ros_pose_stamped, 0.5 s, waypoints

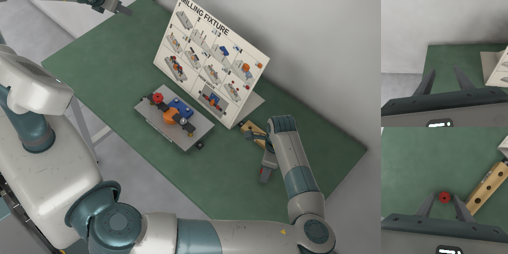R 616 -222 872, 0 0 -100, 85 52 0, 59. L 605 582 1003, 62 18 -77, 28 -96 0, 60. Camera 3 -549 2124, 35 41 -84, 78 -63 2
right_pose: {position: {x: 0.6155, y: -0.2223, z: 0.8721}, orientation: {x: -0.489, y: -0.872, z: 0.000, w: 0.000}}
right_gripper: {position: 0.0587}
left_pose: {position: {x: 0.6054, y: 0.5824, z: 1.0031}, orientation: {x: -0.930, y: -0.133, z: -0.338, w: 0.049}}
left_gripper: {position: 0.0602}

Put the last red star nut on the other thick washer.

right_pose: {position: {x: 0.6150, y: -0.2214, z: 0.8674}, orientation: {x: -0.489, y: -0.872, z: 0.000, w: 0.000}}
right_gripper: {position: 0.0205}
left_pose: {position: {x: 0.6051, y: 0.5826, z: 1.0031}, orientation: {x: -0.930, y: -0.133, z: -0.338, w: 0.049}}
